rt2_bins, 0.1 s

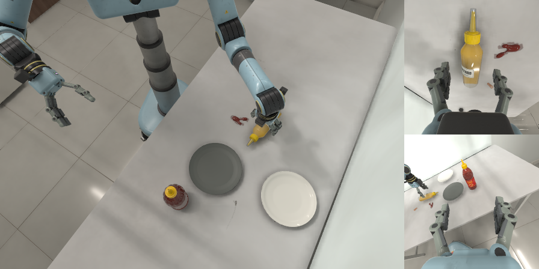R 455 -227 1048, 72 50 -48, 43 -87 -26, 90. L 528 379 826, -14 20 -97, -81 -58 0, 86. Camera 857 78 1612, -40 6 -92, 22 97 -3

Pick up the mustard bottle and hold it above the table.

0 128 128 128 128 128 128 35 126 130 117 128 128 129 69
